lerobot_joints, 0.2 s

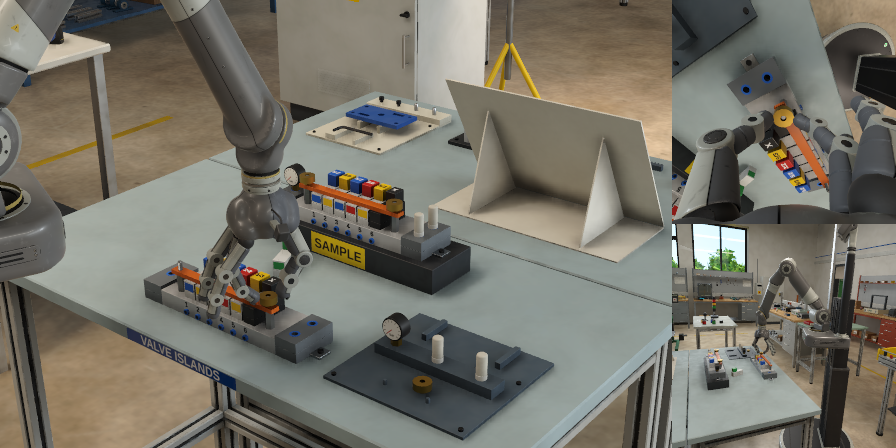R joints -16 34 -32 128 30 33 134, 465 -87 100, 0 0 -100, -99 15 0, 26, tips 0 -27 176, 30 95 176, 0 23 178, -30 95 176. Torso joints 880. Base. Camera -143 -1549 938, 41 81 -42, 89 -46 -2
{"j1.pos": -16.3, "j2.pos": 33.7, "j3.pos": -31.7, "j4.pos": 127.7, "j5.pos": 29.9, "j6.pos": 32.5, "j7.pos": 134.4, "grip.pos": 17, "thumb_x.pos": 0.0, "thumb_y.pos": -26.5, "thumb_z.pos": 175.9, "index_x.pos": 30.3, "index_y.pos": 95.1, "index_z.pos": 175.6, "middle_x.pos": 0.0, "middle_y.pos": 22.9, "middle_z.pos": 177.6, "ring_x.pos": -30.3, "ring_y.pos": 95.2, "ring_z.pos": 175.5, "t1.pos": 880.2, "forward.pos": 0.0, "left.pos": 0.0, "turn_left.pos": 0.0}

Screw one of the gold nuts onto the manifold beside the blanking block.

{"j1.pos": -9.9, "j2.pos": 30.9, "j3.pos": -24.3, "j4.pos": 127.8, "j5.pos": 20.5, "j6.pos": 30.4, "j7.pos": 115.2, "grip.pos": 20, "thumb_x.pos": 0.0, "thumb_y.pos": -28.3, "thumb_z.pos": 174.8, "index_x.pos": 30.3, "index_y.pos": 97.1, "index_z.pos": 174.6, "middle_x.pos": 0.0, "middle_y.pos": 25.9, "middle_z.pos": 176.6, "ring_x.pos": -30.3, "ring_y.pos": 97.2, "ring_z.pos": 174.5, "t1.pos": 880.5, "forward.pos": 0.0, "left.pos": 0.0, "turn_left.pos": 0.0}
